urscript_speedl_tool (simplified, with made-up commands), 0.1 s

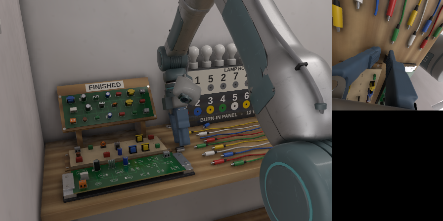R 40 372 824, 11 95 -30, 32 -32 -89, 19. Base. Camera 398, -1 32 95, 100 3 0

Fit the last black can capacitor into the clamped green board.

speedl(in_tool([-0.002, 0.004, -0.012, 0.00, 0.00, 0.00]), a=5)
rq_move(202)
set_base([0.000, 0.000, 0.00])
